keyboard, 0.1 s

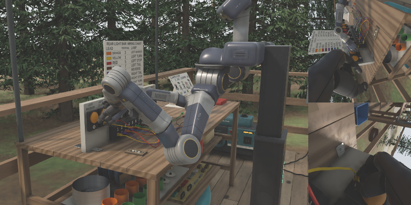R -246 422 1520, -63 59 49, -43 25 -86, 0, tips 17 37 124, 18 59 125, 7 45 63, -10 43 56, -22 42 50. L -177 270 1022, -63 71 33, -47 0 -88, 13, tips 15 -27 124, 15 -67 126, 6 -44 74, -10 -41 66, -21 -39 59. Base. Camera 556, 0 20 98, 100 0 0

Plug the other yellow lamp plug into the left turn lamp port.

R> z2 thumb 0 -1 0 index -1 1 0 L> x1
